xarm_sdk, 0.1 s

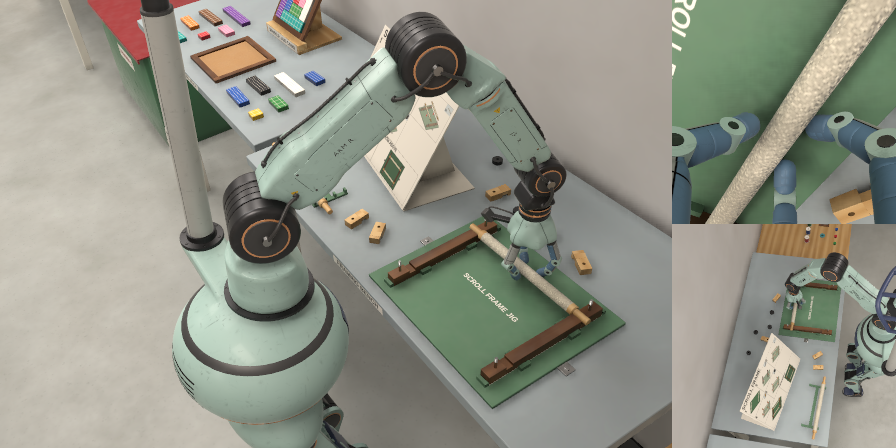R 476 -152 32, 0 -1 -100, 100 1 0, 38, tips 0 -29 146, 23 14 146, -22 14 146. Base. Camera -274 -829 1047, 33 67 -66, 86 -51 -10
arm.set_servo_cartesian([476.4, -151.6, 31.7, 180.0, 0.5, 90.6])
arm.set_gripper_position(229)
arm.move_thumb(0.0, -28.8, 146.2)
arm.move_index(22.5, 13.9, 145.8)
arm.move_middle(-22.2, 13.9, 145.6)
base.move(0.0, 0.0, 0.0)

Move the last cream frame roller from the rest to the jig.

arm.set_servo_cartesian([477.3, -151.9, 33.7, 180.0, 0.5, 90.6])
arm.set_gripper_position(261)
arm.move_thumb(0.0, -29.6, 146.3)
arm.move_index(25.8, 15.2, 146.5)
arm.move_middle(-25.4, 15.2, 146.5)
base.move(0.1, 0.2, 0.0)
